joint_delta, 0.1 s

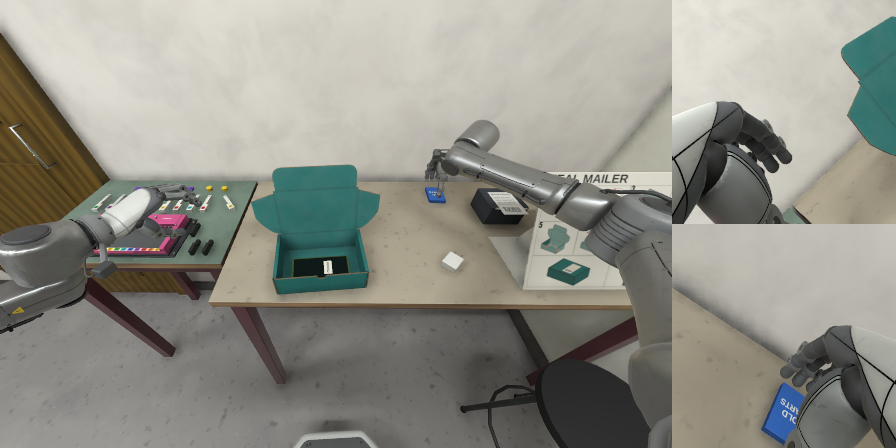R joints 62 57 -60 80 56 -58 47, 813 -364 960, 1 3 -100, 100 -8 1, 88, tips 10 -1 134, 24 103 135, 6 103 135, -12 103 132. L joints 3 83 -23 121 -17 -5 92, 582 329 1043, 56 -32 -77, -66 38 -64, 59, tips 12 -13 134, 25 -89 135, 7 -89 135, -11 -89 132. Torso joints 720. Base. Camera 138 -3 1424, 73 -3 -69, -5 -100 0

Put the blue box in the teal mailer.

R535449495341548534396500t500500500i500500500m500501500r500500500 L500500500500500501500501t500500500i500500500m500500500r500500500 B500500500
